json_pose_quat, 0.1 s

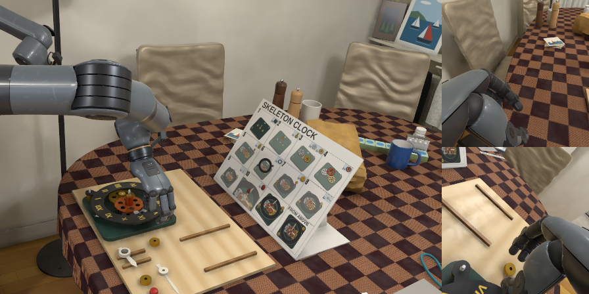R 486 -306 83, -1 -3 -100, 4 -100 2, 35, tips 16 21 123, 26 73 124, 6 73 125, -13 40 67. L 496 167 175, 18 -51 -84, -87 -48 11, 13, tips 16 -26 123, 25 -67 125, 6 -43 74, -13 -40 67. Base. Camera -12 -1092 736, 59 68 -44, 79 -61 11
{"right": {"position": [0.486, -0.306, 0.083], "rotation": [0.012, 1.000, 0.019, -0.006], "gripper": 0.035, "thumb": [0.016, 0.021, 0.123], "index": [0.026, 0.073, 0.124], "middle": [0.006, 0.073, 0.125], "ring": [-0.013, 0.040, 0.067]}, "left": {"position": [0.496, 0.167, 0.175], "rotation": [0.184, 0.834, -0.474, 0.211], "gripper": 0.013, "thumb": [0.016, -0.026, 0.123], "index": [0.025, -0.067, 0.125], "middle": [0.006, -0.043, 0.074], "ring": [-0.013, -0.040, 0.067]}, "base": [0.000, 0.000, 0.000]}

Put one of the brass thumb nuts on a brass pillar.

{"right": {"position": [0.481, -0.312, 0.081], "rotation": [0.009, 0.995, 0.097, -0.007], "middle": [0.006, 0.073, 0.124]}, "left": {"gripper": 0.014, "middle": [0.006, -0.043, 0.075]}}
